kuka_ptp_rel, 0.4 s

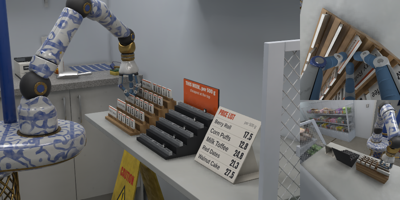R joints -24 29 21 95 -14 55 33, 445 309 119, 5 2 -100, 96 28 5, 16, tips 0 -15 147, 14 8 146, -14 8 147. Torso joints 535. Base. Camera 193 -1664 571, 16 96 -24, 98 -17 -2

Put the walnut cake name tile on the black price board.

PTP_REL {A1 -0.05, A2 0.49, A3 -0.15, A4 0.25, A5 -0.21, A6 -0.71, A7 0.09}
GRIP(5.3)
SET_thumb({thumb_x 0.0, thumb_y 0.0, thumb_z -0.2})
SET_index({index_x -4.6, index_y -3.2, index_z 0.3})
SET_middle({middle_x 3.0, middle_y -1.8, middle_z 0.3})
